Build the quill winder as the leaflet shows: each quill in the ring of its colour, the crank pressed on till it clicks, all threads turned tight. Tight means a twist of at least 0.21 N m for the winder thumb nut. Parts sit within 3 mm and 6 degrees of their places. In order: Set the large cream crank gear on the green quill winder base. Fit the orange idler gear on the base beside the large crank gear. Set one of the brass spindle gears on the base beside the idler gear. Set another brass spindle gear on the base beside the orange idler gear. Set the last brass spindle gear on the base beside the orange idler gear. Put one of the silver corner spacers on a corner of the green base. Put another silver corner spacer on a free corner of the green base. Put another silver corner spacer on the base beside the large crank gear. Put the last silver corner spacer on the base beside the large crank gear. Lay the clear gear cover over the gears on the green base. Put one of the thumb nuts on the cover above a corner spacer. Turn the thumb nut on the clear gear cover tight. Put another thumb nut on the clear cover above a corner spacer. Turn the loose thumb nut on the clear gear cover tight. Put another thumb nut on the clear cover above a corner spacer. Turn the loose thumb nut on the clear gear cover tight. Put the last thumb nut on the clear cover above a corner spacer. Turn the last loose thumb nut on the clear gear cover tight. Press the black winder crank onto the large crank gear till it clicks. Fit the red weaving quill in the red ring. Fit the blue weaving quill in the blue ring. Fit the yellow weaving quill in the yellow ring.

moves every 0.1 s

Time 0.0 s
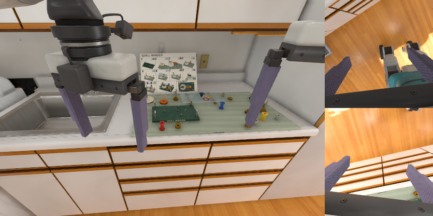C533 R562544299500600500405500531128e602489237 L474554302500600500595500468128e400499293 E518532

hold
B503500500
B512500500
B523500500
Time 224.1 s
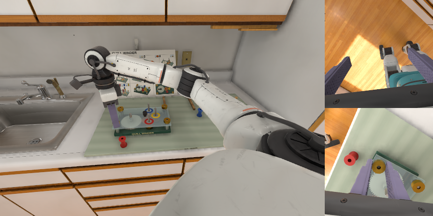C535 R452595356500600500457500590029e525545348 L422555231500600500563500577128e404499158 E449535

R500502500500549500500
R500502500500549500500
R500502500500549500500
R500502499500549500500
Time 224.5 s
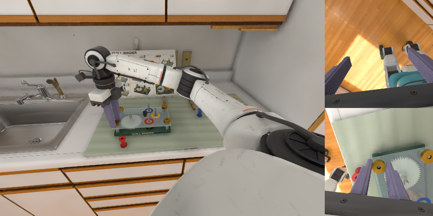C535 R452595357500600500536500593029e525546348 L422555231500600500563500577128e404499158 E449535

R500502499500549500500
R500502499500549500500
R500502499500549500500
R500502499500549500500
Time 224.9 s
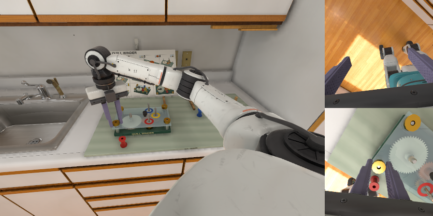C535 R452595357500600500589500545029e525546348 L422555230500600500563500577128e404499158 E449535

R500502499500549500500e499500500
R500502499500549500500e502493501
R500502499500550500500
R499502499500550500500
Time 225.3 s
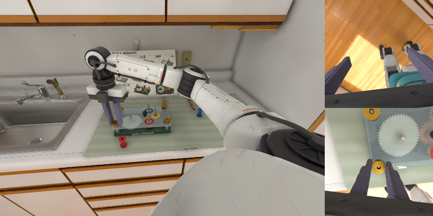C535 R452595357500600501596500472029e525545348 L422555230500600500563500577128e404499158 E449535

R499502499500549500500
R499502499500549500500
R499502499500549500500
R499502499500546500500
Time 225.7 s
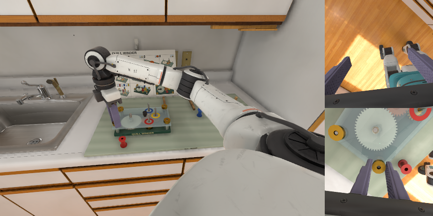C535 R452595357500600501560500420029e525546348 L422555230500600500563500577128e404499158 E449535

R499502499500528500500
R499502499500510500500
hold
hold
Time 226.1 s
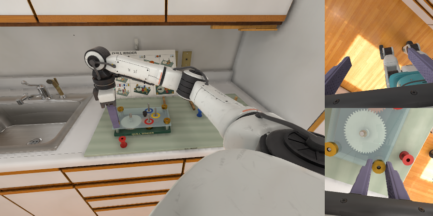C535 R452595356500600500529500404029e524546348 L422555231500600500563500577128e404499158 E449535

R499502499500500500513
hold
hold
hold
R499501500
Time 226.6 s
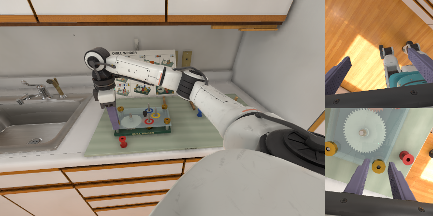C535 R452595356500600500529500404042e524547348 L422555230500600500563500577128e404499158 E449535

hold
R500500500500496500500
R500500500500478500500
R500500500500459500500
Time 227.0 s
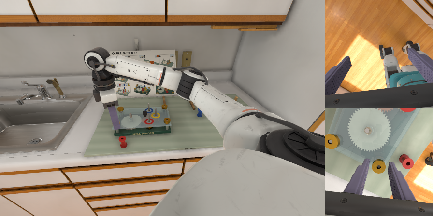C535 R452595356500600500543500409042e524546348 L422555230500600500563500577128e404499158 E449535

R500500500500450500500
R500500500500449500500
R500500500500449500500
R500500500499448500500
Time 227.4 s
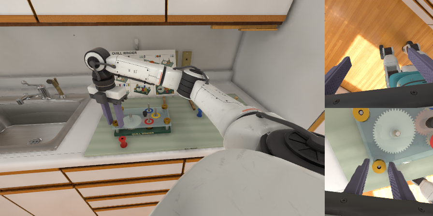C535 R452596356500600500596500474042e525546348 L422555230500600500563500577128e404499158 E449535

R500500500499448500500
R500500500500449500500
R500500500500449501500
R500500500500448501500
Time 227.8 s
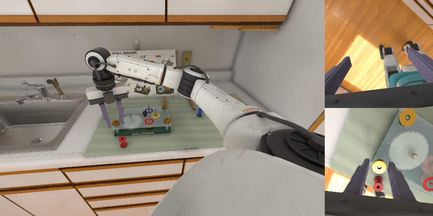C535 R452596356500600500587500550042e525545348 L422555230500600500563500577128e404499158 E449535

R500500500500448500500
R500500500500449500500
R500500500500449500500
R500500500500448500500
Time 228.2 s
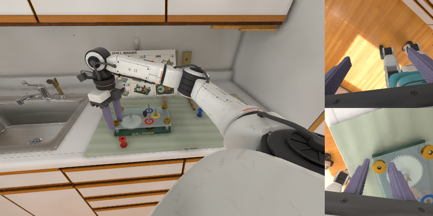C535 R452595356500600500536500593042e525545348 L422555230500600500563500577128e404499158 E449535

R500500500500448500500
R500500500500448500500
R500500500500449500500
R500500500500449500500
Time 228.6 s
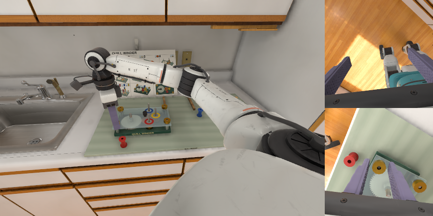C535 R452596356500600500459500591042e525544348 L422555230500600500563500577128e404499158 E449535

R500500500500448500500
R500500500500448500500
R500500500500449500500
R500500500500449500500
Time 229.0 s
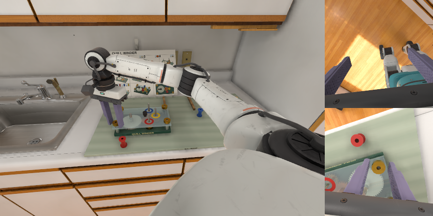C535 R452596356500600500404500526042e525544348 L422555230500600500563500577128e404499158 E449535

R500500500500448500500
R500500500500448500500
R500500500500449500500
R500500501500449500500
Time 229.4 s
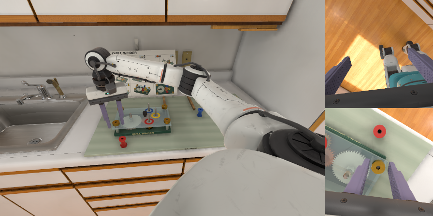C535 R452595356500600500413500450042e526543348 L422555230500600500563500577128e404499158 E449535

R500500501500448500500
R500500500500452500500
R500500500500470500500
hold
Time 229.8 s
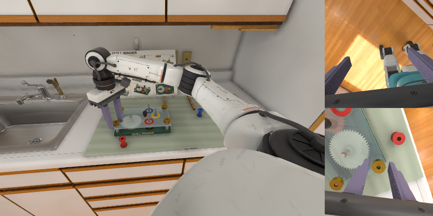C535 R452595356500600500453500412042e526543348 L422555230500600500563500577128e404499158 E449535

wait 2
R500500500500500500460
R500500500500500500460
R500500500500500500460
hold
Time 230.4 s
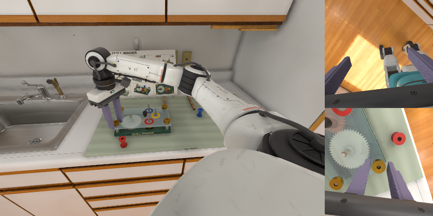C535 R452595356500600500453500412029e526543348 L422555230500600500563500577128e404499158 E449535

R500500499500500500471
hold
R500500499500512500500e500496501
R500500499500533500500
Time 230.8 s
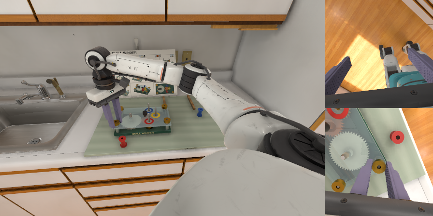C535 R452595356500600500441500419029e526541348 L422555230500600500563500577128e404499158 E449535

R500500499500547500500
R500500499500551500500
R500500499500551500500
R500500499500551500500
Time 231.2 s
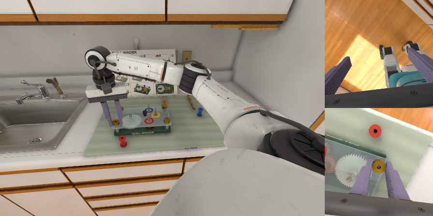C535 R452595356500600500401500483029e526542348 L422554230500600500563500577128e404499158 E449535

R500500499500552500500
R500500499500552500500
R499500499499551500500
R499500499499551500500
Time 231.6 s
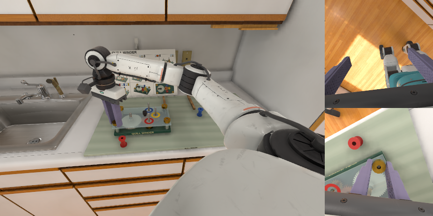C535 R452595356500600500418500558029e526542348 L422554230500600500563500577128e404499158 E449535

R499500499500552500500
R499500499500552500500
R499500499500551500500
R499500499500551500500
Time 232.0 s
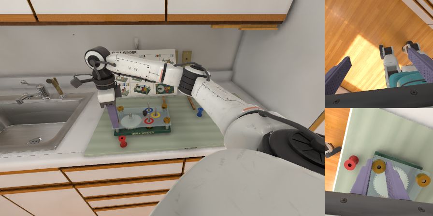C535 R452595356500600500473500596029e525543348 L422554230500600500563500577128e404499158 E449535

R499500499500552500500
R499500500500552500500
R499500500500552500500
R499500500500552500500
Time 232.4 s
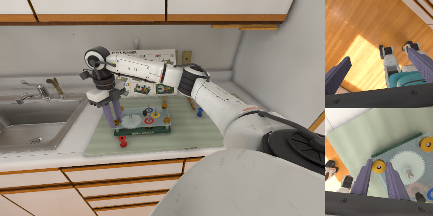C535 R452595356500600500550500587029e525544348 L422554230500600500563500577128e404499158 E449535

R499500500500551501500
R499500500500551500500
R499500500500552500500
R499500500500552500500
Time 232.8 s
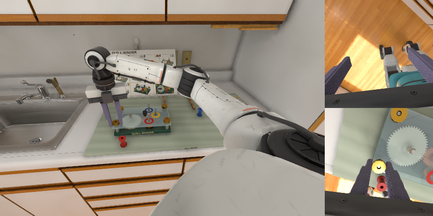C535 R452595356500600500599500517029e525545348 L422554230500600500563500577128e404499158 E449535

R499500500500552500500
R499500500500552500500e501498500
R499500500500551500500
R500500500500551500500
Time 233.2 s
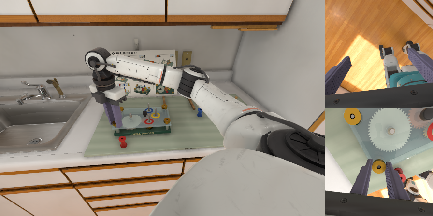C535 R452596356500600500582500443029e525545348 L422555230500600500563500577128e404499158 E449535

R500500500500552500500
R500500500500552500500
R500500500500540500500
R500500500500519500500
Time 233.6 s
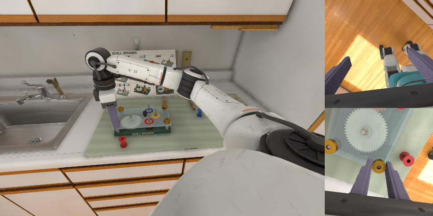C535 R452596356500600500533500406029e525546348 L422555230500600500563500577128e404499158 E449535

hold
hold
R500500500500500500513
hold
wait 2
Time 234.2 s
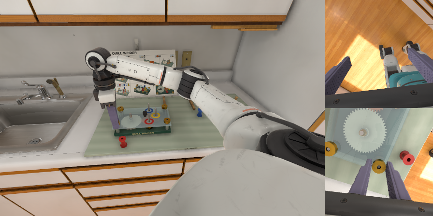C535 R452596356500600500529500404032e525546348 L422555230500600500563500577128e404499158 E449535

hold
hold
R500500500500496500500
R500500500500478500500
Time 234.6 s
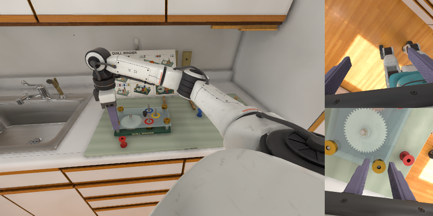C535 R452596356500600500536500407042e525546348 L422555230500600500563500577128e404499158 E449535

R500500500500459500500
R500500500500450500500
R500500500501449500500
R500500500501449500500
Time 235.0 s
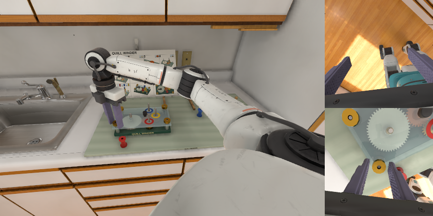C535 R452596356500600500589500455042e525545348 L422555230500600500563500577128e404499158 E449535

R500500500500448500500
R500500500500448500500
R500500500500449500500
R500500500500449500500
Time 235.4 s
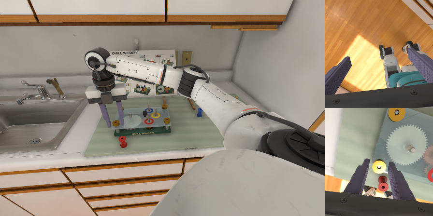C535 R452596356500600500595500532042e525545348 L422555230500600500563500577128e404499158 E449535

R500500500500448500500
R500500500500448500500
R500500500500449500500
R500500501500449500500
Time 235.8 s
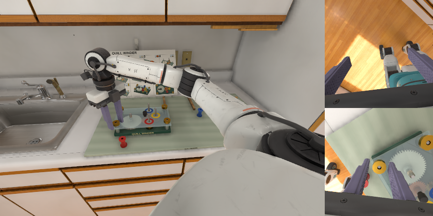C535 R452596356500600500545500589042e525544348 L422555230500600500563500577128e404499158 E449535

R500500500500448500500
R500500500500448500500
R500500500500449500500
R500500500499449500500
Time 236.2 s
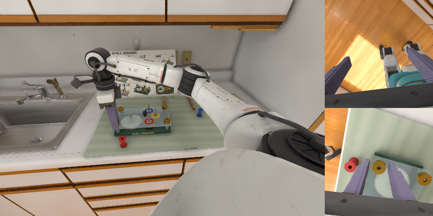C535 R452596356500600500478500598042e526544348 L422555230500600500563500577128e404499158 E449535

R500500500499448500500
R500500500500448500500
R500500500501449500500
R500500500500449500500
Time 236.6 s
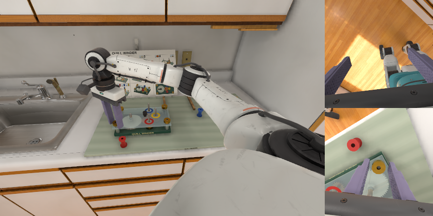C535 R452596356500600500411500545042e526543348 L422555230500600500563500577128e404499158 E449535

R500500500500448500500
R500500500500448500500
R500500500500448500500
R500500500500449500500
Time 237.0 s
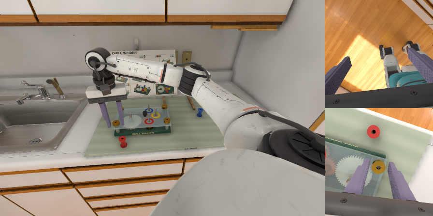C535 R452596356500600500405500468042e526543348 L422555230500600500563500577128e404499158 E449535

R500500500500449500500
R500500500500448500500
R500500500500452500500
R500500500500470500500
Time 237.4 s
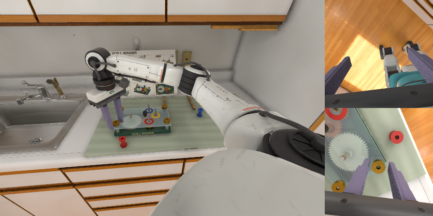C535 R452596356500600500445500416042e526543348 L422555230500600500563500577128e404499158 E449535

hold
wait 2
R500500500500500500460
R500500500500500500460
R500500500500500500460
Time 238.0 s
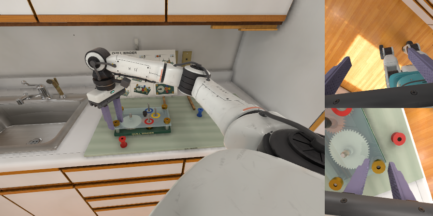C535 R452596356500600500453500412042e526543348 L422555230500600500563500577128e404499158 E449535

hold
R500500500500500500465
hold
R500500500500512500500
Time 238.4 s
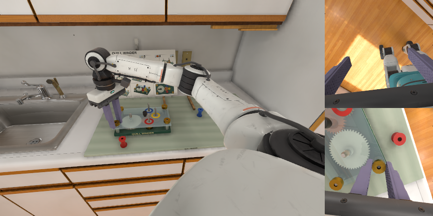C535 R452596356500600500451500413029e525543348 L422555230500600500563500577128e404499158 E449535

R500500500500533500500
R500500500500547500500
R500500499500551500500e500496501
R500500499500551500500
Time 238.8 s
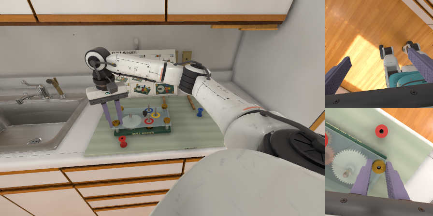C535 R452595356500600500407500464029e526542348 L422555230500600500563500577128e404499158 E449535

R500500499500551500500
R500500499500552500500
R499500499500552500500
R499500499500551500500
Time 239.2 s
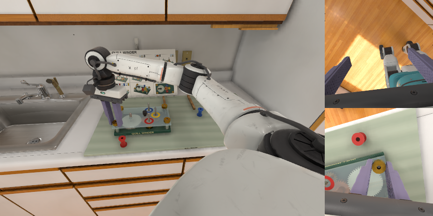C535 R452595356500600500409500541029e526542348 L422554230500600500563500577128e404499158 E449535

R499500499500551500500
R499500499500552500500
R499500499500552500500
R499500499500551500500
